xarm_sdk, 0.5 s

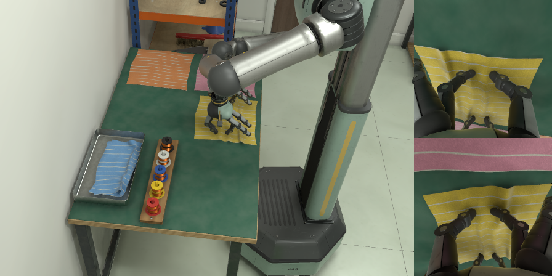R 335 -85 20, -9 2 -100, -99 12 9, 25, tips 0 -22 145, 23 103 129, 0 21 147, -23 102 129. L 354 81 19, -10 0 -100, 99 -14 -10, 25, tips 0 21 144, 23 -102 129, 0 -22 147, -23 -102 129. Base. Camera 509 1373 1294, -6 -70 -71, -100 4 4
right.set_servo_cartesian([334.8, -85.3, 20.1, 174.7, 0.4, -97.2])
right.set_gripper_position(172)
right.move_thumb(0.0, -21.8, 144.9)
right.move_index(23.0, 102.7, 128.9)
right.move_middle(0.0, 21.4, 146.6)
right.move_ring(-23.0, 102.3, 129.1)
left.set_servo_cartesian([354.4, 80.8, 18.8, -174.3, 0.6, 82.1])
left.set_gripper_position(169)
left.move_thumb(0.0, 20.9, 143.6)
left.move_index(23.0, -102.2, 129.4)
left.move_middle(0.0, -21.9, 146.8)
left.move_ring(-23.0, -102.2, 129.3)
base.move(0.0, 0.0, 0.0)

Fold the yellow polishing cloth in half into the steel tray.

right.set_servo_cartesian([333.0, -85.7, 14.3, 173.6, 0.3, -97.1])
right.set_gripper_position(518)
right.move_thumb(0.0, -57.8, 143.3)
right.move_index(23.0, 102.8, 128.9)
right.move_middle(0.0, 40.3, 146.7)
right.move_ring(-23.0, 102.7, 128.8)
left.set_servo_cartesian([354.6, 81.2, 12.7, -173.6, 0.6, 82.2])
left.set_gripper_position(577)
left.move_thumb(0.0, 65.4, 142.5)
left.move_index(23.0, -102.4, 129.2)
left.move_middle(0.0, -41.5, 146.8)
left.move_ring(-23.0, -102.4, 129.1)
base.move(-0.4, 0.1, 0.0)
